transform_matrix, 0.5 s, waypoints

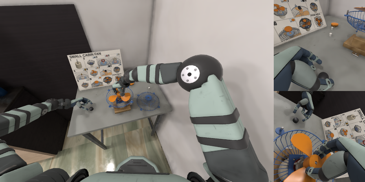R 522 133 151, 0 -1 -100, 46 89 -1, 28, tips 14 17 104, 20 56 105, 5 58 105, -9 36 47. L 485 362 45, -17 -73 -66, -98 16 7, 27, tips 12 -12 105, 13 -67 105, 5 -36 62, -8 -34 55. Base. Camera 133 4 621, 66 1 -75, 2 -100 0
right matrix: -0.890 0.457 0.002 0.522 0.456 0.890 -0.008 0.133 -0.005 -0.006 -1.000 0.151; gripper: 0.028; thumb: 0.014 0.017 0.104; index: 0.020 0.056 0.105; middle: 0.005 0.058 0.105; ring: -0.009 0.036 0.047
left matrix: -0.053 -0.984 -0.169 0.485 -0.665 0.160 -0.729 0.362 0.745 0.074 -0.663 0.045; gripper: 0.027; thumb: 0.012 -0.012 0.105; index: 0.013 -0.067 0.105; middle: 0.005 -0.036 0.062; ring: -0.008 -0.034 0.055
base: 0.000 0.000 0.000

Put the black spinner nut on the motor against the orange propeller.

right matrix: -0.890 0.457 0.002 0.522 0.457 0.890 -0.008 0.133 -0.006 -0.006 -1.000 0.140; gripper: 0.013; thumb: 0.014 0.032 0.101; index: 0.019 0.049 0.103; middle: 0.005 0.053 0.103; ring: -0.009 0.037 0.047
left matrix: -0.052 -0.984 -0.169 0.486 -0.665 0.160 -0.730 0.362 0.745 0.074 -0.662 0.045; middle: 0.005 -0.037 0.062
